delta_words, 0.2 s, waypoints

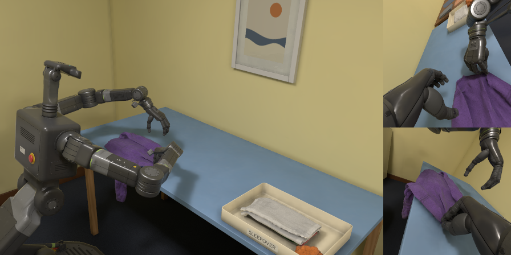R -151 918 1635, -24 94 24, -30 -31 90, 0, tips 14 39 125, 22 48 125, 2 48 126, -13 47 121, -28 49 109. L -159 797 1774, -1 100 1, -95 -1 31, 72, tips 15 -4 125, 21 -90 126, 4 -90 125, -12 -90 122, -27 -92 108. Base. Camera 1721, 1 40 92, 100 -3 0

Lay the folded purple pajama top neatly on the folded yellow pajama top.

R right 0t505534484i497482491m503490494r500501500l500501500 L left 45 up 8 away 5 cw 6 tipright 1 open 1t500501500i500499500m500499500r500499500l500501500 B500500500
